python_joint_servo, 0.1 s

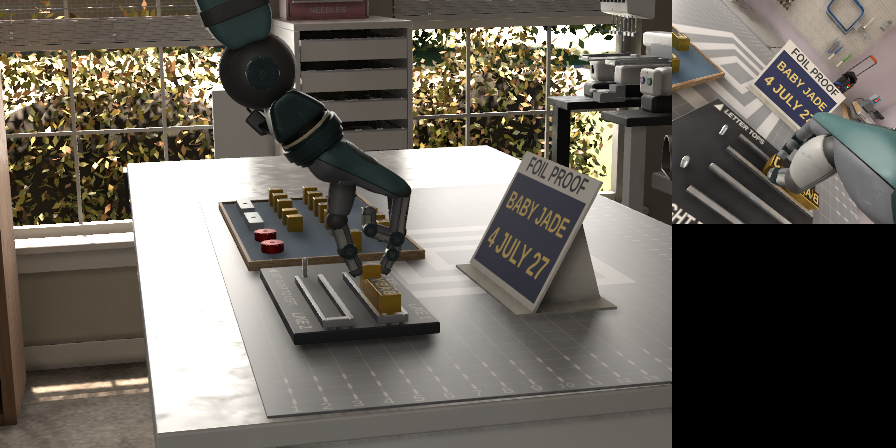R joints 90 74 86 -17 1, 75 -606 53, 1 0 -100, -1 -100 0, 6, tips 15 31 124, 16 61 125, 7 45 63. Torso joints 969. Base. Camera -1037 -361 348, 96 -18 -22, -19 -98 -2
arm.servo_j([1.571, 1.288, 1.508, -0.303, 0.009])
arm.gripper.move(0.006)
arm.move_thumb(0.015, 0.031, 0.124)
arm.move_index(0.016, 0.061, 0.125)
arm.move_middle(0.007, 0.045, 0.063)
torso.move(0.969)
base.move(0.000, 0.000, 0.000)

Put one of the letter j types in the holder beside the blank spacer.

arm.servo_j([1.575, 1.303, 1.493, -0.301, 0.002])
arm.gripper.move(0.000)
arm.move_thumb(0.016, 0.045, 0.120)
arm.move_index(0.017, 0.050, 0.122)
